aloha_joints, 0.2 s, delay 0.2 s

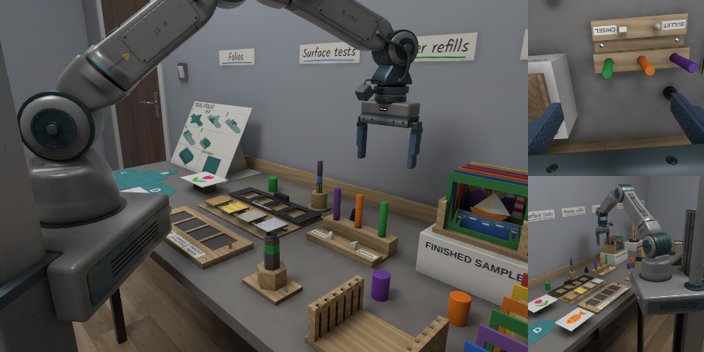R joints 67 46 -1 71 1 63 -28, 305 -576 222, 0 0 -100, 63 78 0, 110. Torso joints 580. Base. Camera -502 -449 422, 94 17 -29, 17 -99 -2
[1.162, 0.795, -0.011, 1.247, 0.011, 1.104, -0.497, 1.00, 0.580, 0.000, 0.000, 0.000]

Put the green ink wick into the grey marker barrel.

[1.180, 0.852, -0.013, 1.289, 0.015, 1.007, -0.518, 0.31, 0.581, 0.000, 0.000, 0.000]
